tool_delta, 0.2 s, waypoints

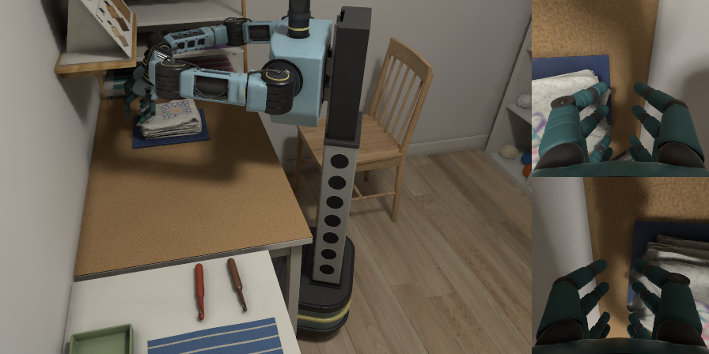R -473 753 1461, -48 87 -12, 84 49 23, 33, tips 19 -25 131, 19 25 131, -19 25 131, -19 -24 131. L -449 752 1355, -48 87 -10, -85 -49 -18, 33, tips 19 25 131, 19 -24 131, -19 -25 131, -19 25 131. Base. Camera 1640, 0 60 80, 100 0 0

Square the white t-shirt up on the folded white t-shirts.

R500508472492499500503t500498500i500501500m500502500r500498500 L499492472508499500503t500502500i500499500m500499500r500502500
